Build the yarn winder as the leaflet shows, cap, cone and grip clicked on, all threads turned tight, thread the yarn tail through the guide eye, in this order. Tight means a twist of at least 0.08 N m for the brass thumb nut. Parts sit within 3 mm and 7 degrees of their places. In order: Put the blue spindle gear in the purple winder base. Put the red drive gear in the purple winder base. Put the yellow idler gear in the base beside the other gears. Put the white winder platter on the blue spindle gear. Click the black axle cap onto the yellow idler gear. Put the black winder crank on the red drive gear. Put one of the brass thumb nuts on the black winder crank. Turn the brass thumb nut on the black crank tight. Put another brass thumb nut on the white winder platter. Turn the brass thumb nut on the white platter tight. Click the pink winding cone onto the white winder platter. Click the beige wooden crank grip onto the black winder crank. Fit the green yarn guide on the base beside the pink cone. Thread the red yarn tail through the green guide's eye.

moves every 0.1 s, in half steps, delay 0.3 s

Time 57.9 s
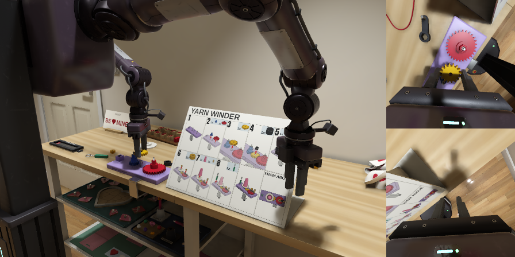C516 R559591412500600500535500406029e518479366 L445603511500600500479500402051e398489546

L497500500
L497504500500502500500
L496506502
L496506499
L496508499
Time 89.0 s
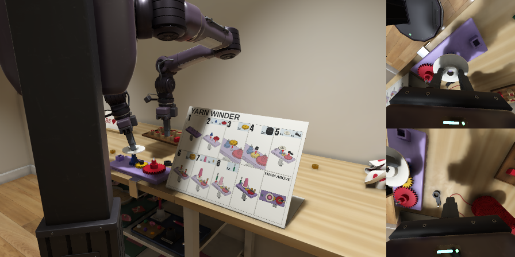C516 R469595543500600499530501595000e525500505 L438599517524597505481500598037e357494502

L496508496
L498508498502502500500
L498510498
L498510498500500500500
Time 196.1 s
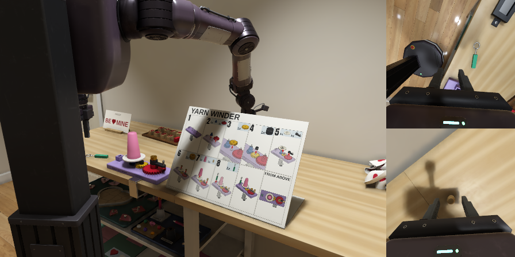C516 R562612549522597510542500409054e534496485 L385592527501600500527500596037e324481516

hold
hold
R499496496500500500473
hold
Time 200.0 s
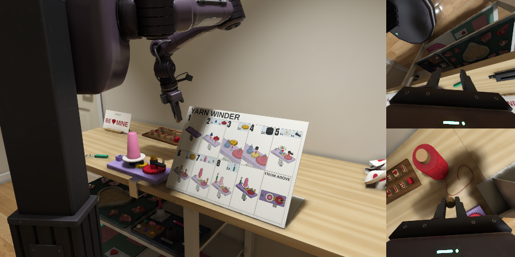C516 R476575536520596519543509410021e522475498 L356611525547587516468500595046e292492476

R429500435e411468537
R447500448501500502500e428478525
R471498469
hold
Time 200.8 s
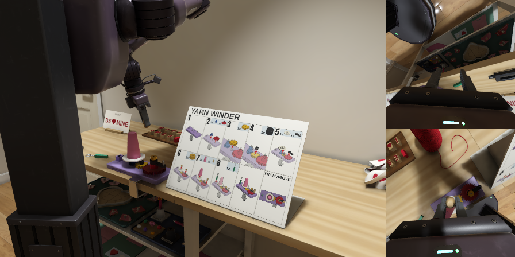C516 R452574517519596521543511411021e499467510 L355611525547586516468500595046e292492476

R501500497
hold
R504500499
hold
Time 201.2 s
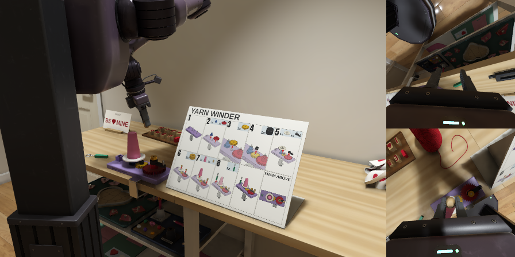C516 R452574517519596521543511411021e499467510 L355611525547586516468500595046e292492476

hold
R501500497
B500501497
B500504487
B500509472
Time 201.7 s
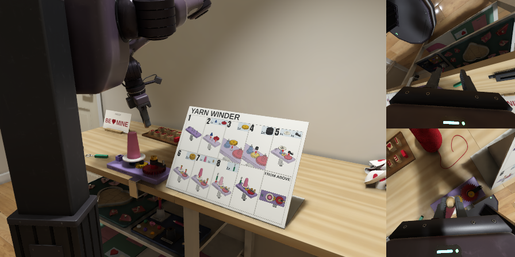C516 R452575517519596521543511411021e500467510 L356611525547587516468500595046e292492476

B501514458
B501518447
B501521438
B502523433
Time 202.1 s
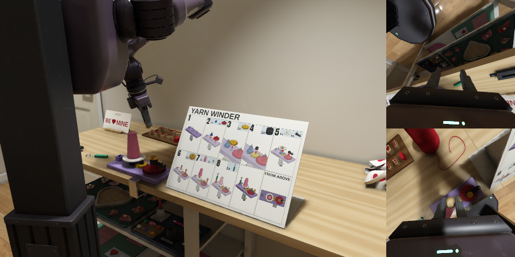C516 R454575516519596520540511409021e501467507 L358611528548587514472500596046e292492481

B502524430
B502523430
B502522433
B502520440
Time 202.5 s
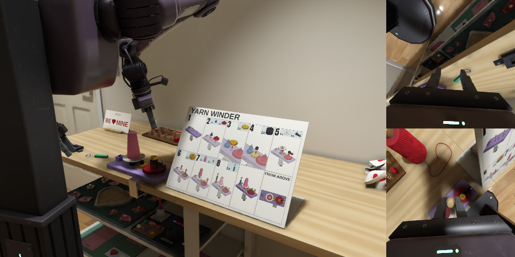C516 R461575508523596516519511403021e506467487 L370611541550586504493500600046e297492512

B501517449
B500512461
B500508475
B500504489
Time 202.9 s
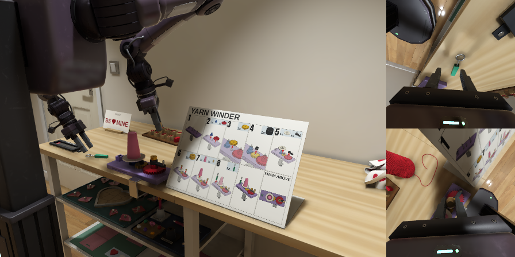C516 R467575501526596511502511401021e506467474 L382611549550587495511500599046e304492531

hold
hold
R500524494496500502500 B500500500
R501552493492502503500
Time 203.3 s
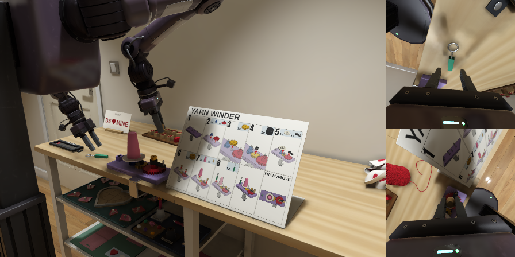C516 R469575497527596509493511401021e506467467 L389611552549587490519500598046e309492541

R502576491489502503500
R501586490487500502500
R500576492490500502500
R500552494e488532516
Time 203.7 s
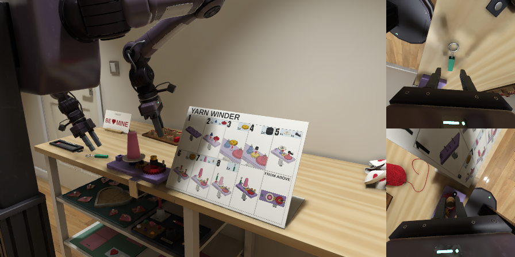C516 R469583496525597504492507401021e505474469 L388611552549587491519500598046e309492541

R500526494
R500506494500500500500
R500498497
hold
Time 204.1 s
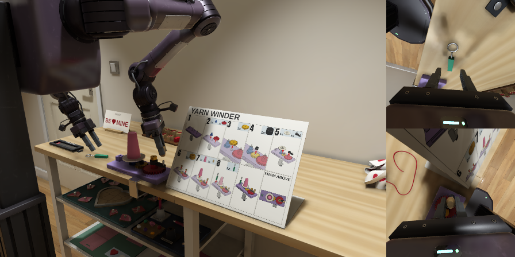C516 R469597495524597498492500400021e503482473 L389611552549587490519500598046e308492541

hold
hold
R503498497
hold
hold
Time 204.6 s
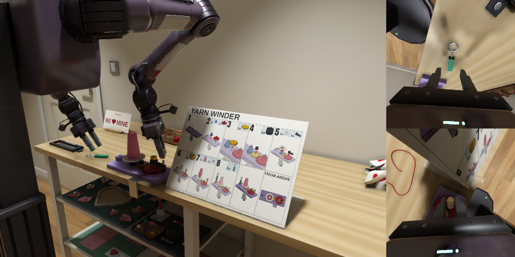C516 R469598495524597498492500400021e503482473 L389611552549587491519500598046e308492541

hold
R501502496
R503506494
R504508496499500501500
R503508497
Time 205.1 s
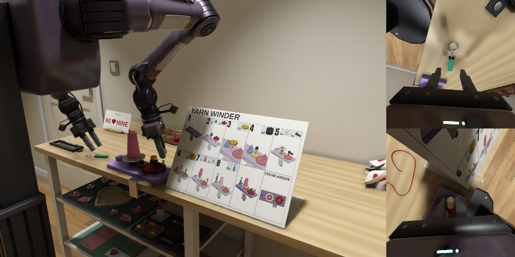C516 R469598495524597498492500400021e503482473 L389611552549586491519500598046e308492541

R501510496e503514497
R501510496e504518496
R500510497e503516497
R501510499e503516497
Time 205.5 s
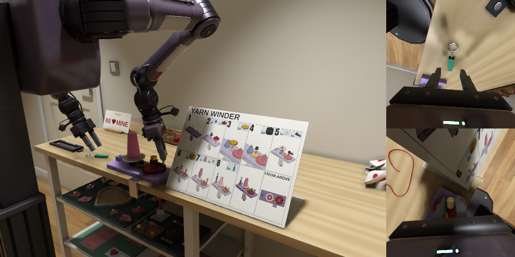C516 R469600495524597498492499400021e503484472 L389611552549587491519500598046e308492541

R501510499e501514499
R501510496e499516499
R501508496
R500498497
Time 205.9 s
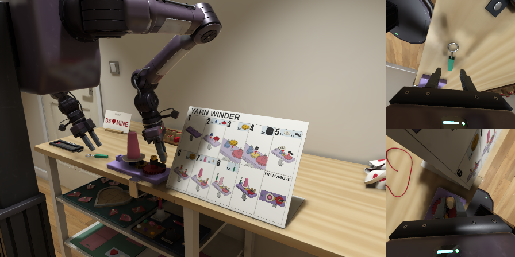C516 R469602495523597498492500400021e504487471 L388611552549587490519500598046e309492541

hold
R501498499
hold
hold
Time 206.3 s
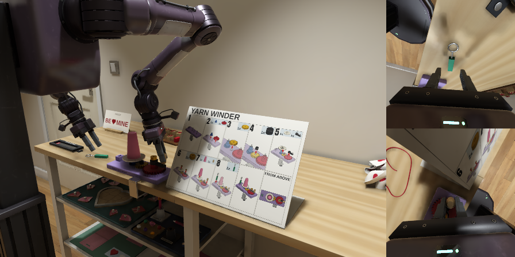C516 R469602495524597498492500400021e504488471 L389611552549587491519500598046e308492541

hold
hold
R501510496
R501520496
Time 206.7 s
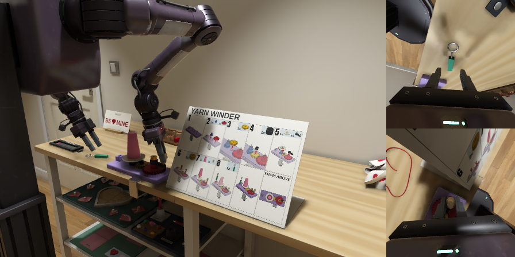C516 R469602495524597498492499400021e504488471 L389611552549586491519500598046e308492541

R501526496
R501524499
R501524499e499522499
hold
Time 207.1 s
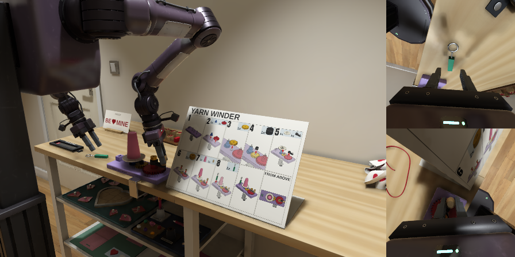C516 R469605495524597498492500400021e504490471 L388611552549586491519500598046e308492541

R501516496
hold
R501514496
R501506496
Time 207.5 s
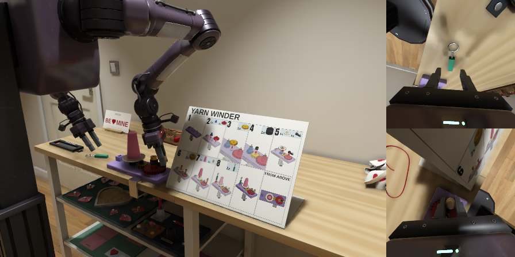C516 R469606495524597498492500400021e504492471 L388611552549586491519500598046e309492541

R501498496
R501488496
R500482497
R500486497
hold
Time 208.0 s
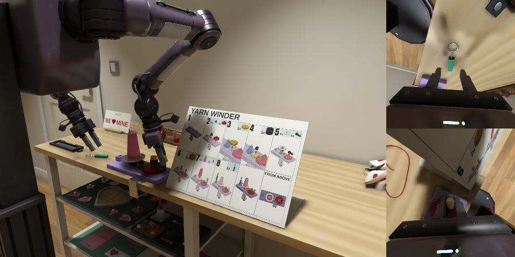C516 R469606495524597498492500400021e505491471 L389611552549587490519500598046e308492541

hold
hold
R503500497
R501506496500502500514
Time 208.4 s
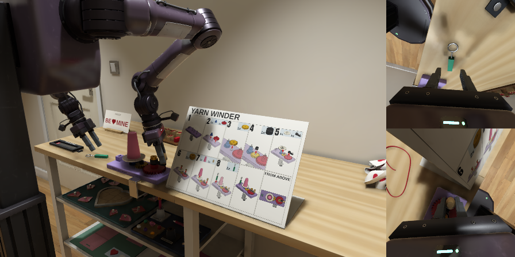C516 R469604495524597497492499400021e504490471 L388611552549586491519500598046e308492541

R501508496
R503504497
hold
hold
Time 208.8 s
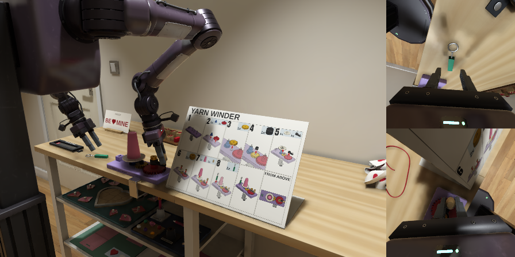C516 R469605495523597497491500400021e504491471 L388611552549586491519500598046e308492541

hold
R500496497 L500502497500500500486
R500480497 L504518496
R500460497 L508534494
R500446497 L507538495
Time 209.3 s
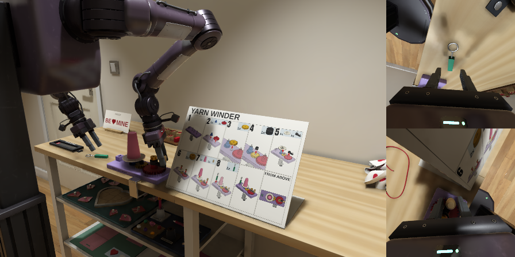C516 R470605494524597497491499400035e504491471 L389611552549587491519500598046e309492541

R503440497 L503534497
R500448497 L500520497
R500464497 L500506497
R500482497
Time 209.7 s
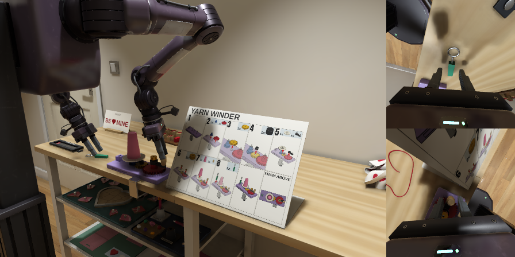C516 R469597494524597497491499400035e506487469 L390617551549586490519500598034e313496543

hold
hold
R500500497 L501500499500500500476
hold
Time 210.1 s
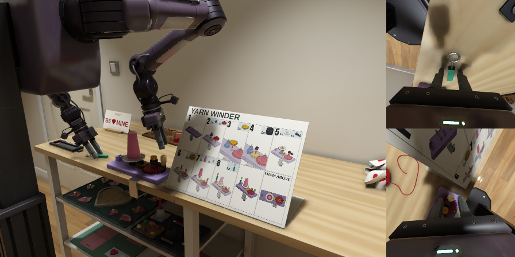C516 R469589494524597497491499400035e507482468 L390620551549586490519500598032e314497544

hold
hold
hold
hold
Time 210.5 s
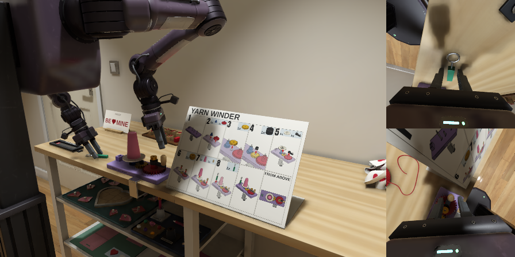C516 R470589494524597497491499400035e507482468 L390620551549586490519500598032e314497544

hold
hold
hold
hold
hold
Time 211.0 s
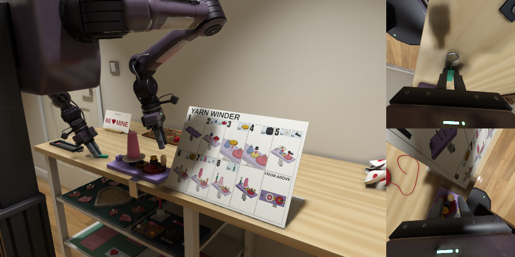C516 R469589494524597497491499400035e507482468 L390620551549586490519500598015e314497544

hold
L501498496
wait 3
L503476497494492500500
L505454494484480499500
L513452485465458500500
L524458479445436501500
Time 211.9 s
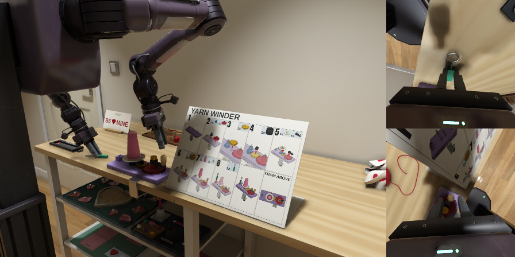C516 R469589494524597497491499400035e507482468 L390620551549586490519500598015e314497544

L534466474434426505500
L540474468430426506500
L544476467430430509500
L542476468430432512500e515506511
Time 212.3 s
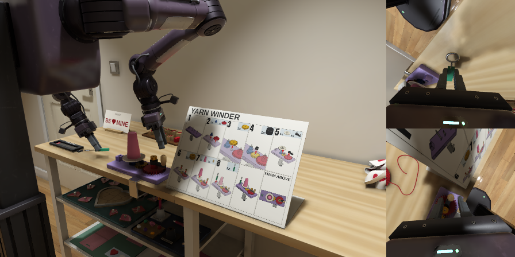C516 R469589494524597497491499400035e507482468 L393611549553583484488526596015e310494542

Re497496503 L540474468427432515500
L541472467426434516500
L540472468423438519500
L538470470423440522500
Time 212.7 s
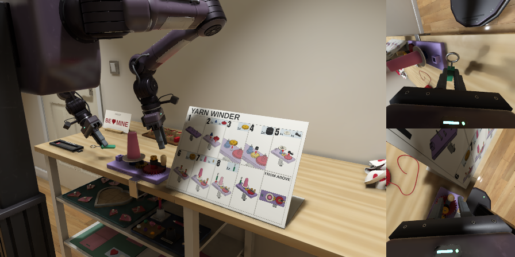C516 R470589495524597497491499400035e507482468 L402605542559575472442565549015e312496543

L538470470421442525500
L538472470419444527500
L537480471419448529500
L533494473425456529500
